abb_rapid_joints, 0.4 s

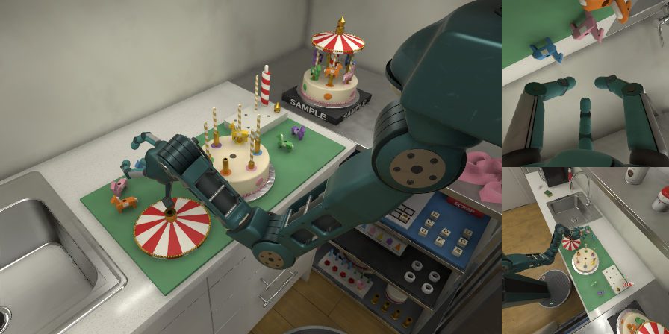R joints -25 23 114 -31 -104 -22, 620 154 133, 93 17 -31, 16 60 78, 36, tips 0 -27 153, 23 13 153, -23 13 152. Torso joints 667. Base. Camera -3 408 654, 51 -55 -66, -71 -70 2
MoveAbsJ [-25.2,23.4,114.0,-30.8,-104.2,-22.0], vmax, fine, tool0;
g_MoveTo 36.1;
Set_thumb [0.0,-26.7,152.6];
Set_index [22.6,13.1,152.7];
Set_middle [-22.7,13.1,152.2];
Set_torso [667.0];
Set_base [0.0,0.0,0.0];

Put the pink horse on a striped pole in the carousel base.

MoveAbsJ [-22.5,30.9,102.8,-30.9,-98.3,-58.7], vmax, fine, tool0;
g_MoveTo 36.3;
Set_thumb [0.0,-26.5,152.1];
Set_index [22.5,13.6,152.0];
Set_middle [-22.6,13.6,152.4];
Set_base [0.1,0.0,0.0];
